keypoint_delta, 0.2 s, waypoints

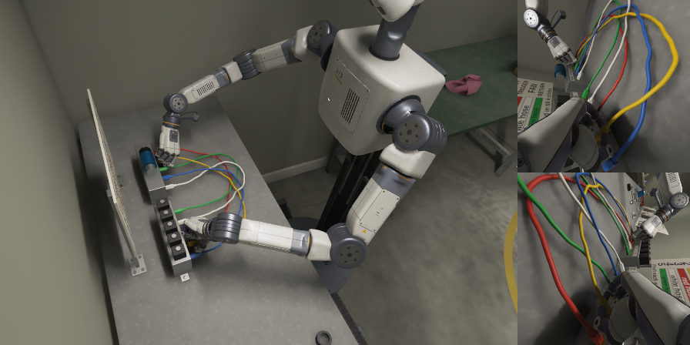R -267 989 859, -53 82 -19, 45 9 -89, 3, tips 19 34 106, 19 57 108, 7 45 63, -10 43 55, -22 42 50. L -115 989 528, -40 88 -26, 41 -9 -91, 3, tips 18 -34 106, 19 -58 108, 6 -46 63, -10 -43 56, -22 -42 50. Base. Camera 1026, 7 76 64, 100 -9 0

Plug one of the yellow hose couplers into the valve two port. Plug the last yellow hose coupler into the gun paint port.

R492502497502500498498500506t501520488i504482487m500500499r500500500l500500500 L494500497498500502502500494t502479488i504518488m500500499r500500500l500501501 B500500500
